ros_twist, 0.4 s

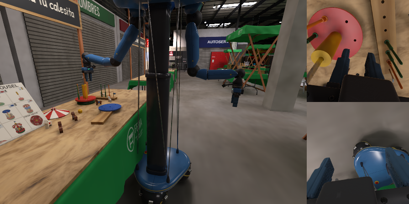R 42 -562 856, 0 0 -100, -98 18 0, 94. L 134 743 975, -1 0 -100, 91 -40 -1, 30. Base. Camera -1096 -176 1168, 94 20 -28, 21 -98 1

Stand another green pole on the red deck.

right_twist: {linear: {x: 0.000, y: 0.000, z: 0.000}, angular: {x: 0.00, y: 0.00, z: 0.00}}
right_gripper: {position: 0.094}
left_twist: {linear: {x: 0.181, y: -0.133, z: -0.034}, angular: {x: 0.00, y: 0.00, z: 0.00}}
left_gripper: {position: 0.030}
cmd_vel: {linear: {x: 0.000, y: 0.000}, angular: {z: 0.000}}
